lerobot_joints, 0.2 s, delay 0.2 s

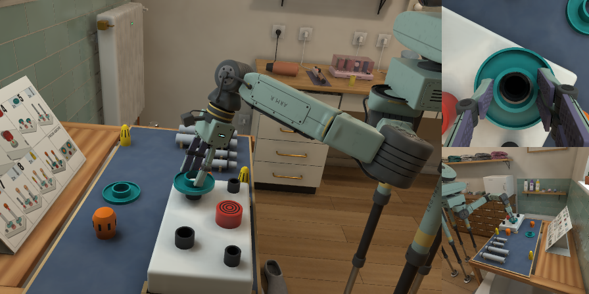R joints -75 102 76 109 91 90 -62, 727 181 144, 30 15 -94, 45 -89 0, 49. Torso joints 576. Base. Camera 671 929 603, 0 -89 -46, -100 -4 8
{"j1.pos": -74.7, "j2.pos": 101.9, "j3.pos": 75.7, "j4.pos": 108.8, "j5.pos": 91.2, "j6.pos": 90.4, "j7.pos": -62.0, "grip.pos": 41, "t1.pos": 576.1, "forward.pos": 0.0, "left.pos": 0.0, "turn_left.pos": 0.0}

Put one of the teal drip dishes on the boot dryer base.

{"j1.pos": -75.1, "j2.pos": 101.4, "j3.pos": 76.2, "j4.pos": 109.6, "j5.pos": 92.1, "j6.pos": 89.6, "j7.pos": -62.4, "grip.pos": 36, "t1.pos": 576.0, "forward.pos": -0.2, "left.pos": 0.1, "turn_left.pos": 0.0}
